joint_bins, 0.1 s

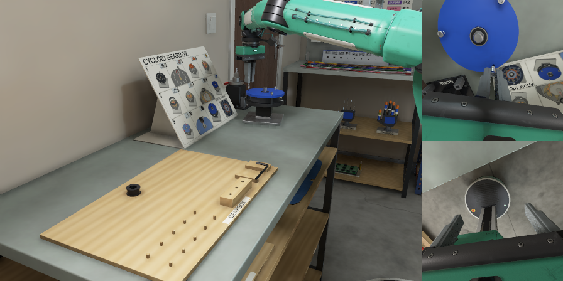R joints 142 42 -100 125 -44 89 -100, 347 -140 377, 0 1 -100, 0 -100 -1, 110. L joints 101 -3 -108 46 -70 84 35, 733 -51 155, 0 1 -100, 22 98 1, 8. Torso joints 619. Base. Camera -23 1126 403, 59 -74 -33, -78 -62 0

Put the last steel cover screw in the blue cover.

128 128 128 128 128 128 128 255 128 129 128 129 128 128 128 0 128 128 128 128
